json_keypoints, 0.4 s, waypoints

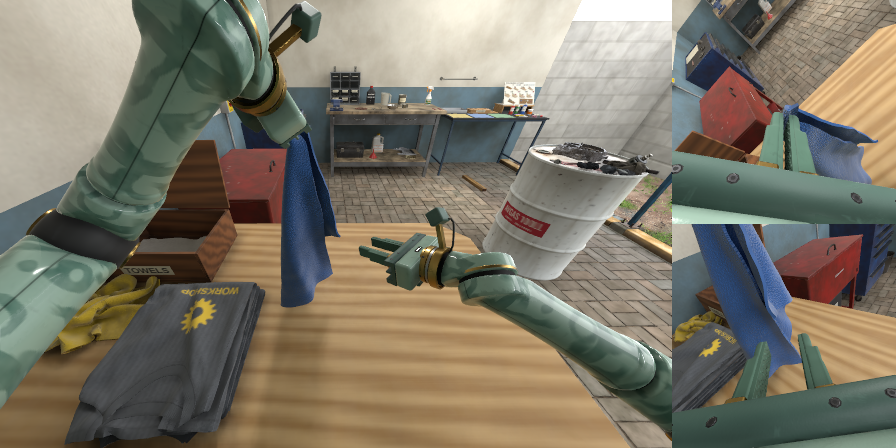R 503 -74 1082, 67 68 -29, 71 -70 -1, 31. L 562 71 1309, 85 -14 -51, -50 -53 -69, 4. Base. Head 0 36. Camera 151 0 1396, 81 0 -59, 0 -100 0
{"right": {"points": [422.2, -155.6, 1116.4, 484.6, -55.7, 1081.9, 520.7, -91.5, 1081.2]}, "left": {"points": [460.0, 88.0, 1369.3, 556.1, 64.4, 1300.3, 568.1, 77.2, 1316.9]}, "base": [0.0, 0.0, 0.000], "head": [0.001, 0.628]}

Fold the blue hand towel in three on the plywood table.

{"right": {"points": [456.1, -101.0, 1131.2, 518.4, -1.1, 1096.9, 554.6, -36.8, 1096.2]}, "left": {"points": [460.3, 88.4, 1369.5, 556.6, 65.0, 1300.8, 567.9, 77.0, 1316.3]}, "base": [0.0, 0.1, 0.000], "head": [0.002, 0.628]}
